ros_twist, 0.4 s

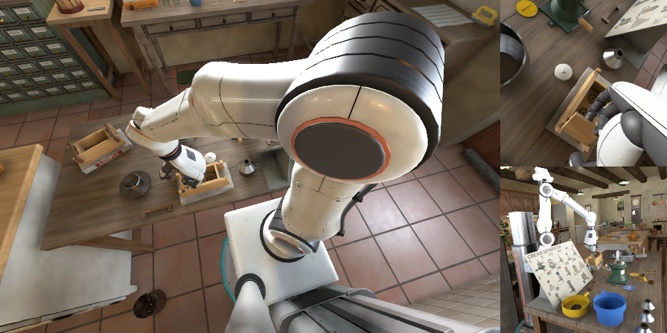R 350 311 120, -3 55 -84, 5 -84 -55, 38, tips 21 26 166, 22 107 167, 9 62 105, -14 57 94, -30 56 85. Base. Camera 3 140 739, 46 -13 -88, -27 -96 0

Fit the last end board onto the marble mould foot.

twist: {linear: {x: -0.001, y: -0.002, z: -0.002}, angular: {x: 0.00, y: 0.00, z: 0.00}}
gripper: {position: 0.032}
thumb: {thumb_x: 0.006, thumb_y: 0.012, thumb_z: -0.023}
index: {index_x: 0.003, index_y: -0.010, index_z: -0.024}
middle: {middle_x: 0.000, middle_y: 0.000, middle_z: 0.000}
ring: {ring_x: 0.000, ring_y: 0.000, ring_z: 0.000}
little: {little_x: 0.000, little_y: 0.000, little_z: 0.000}
cmd_vel: {linear: {x: 0.000, y: 0.000}, angular: {z: 0.000}}
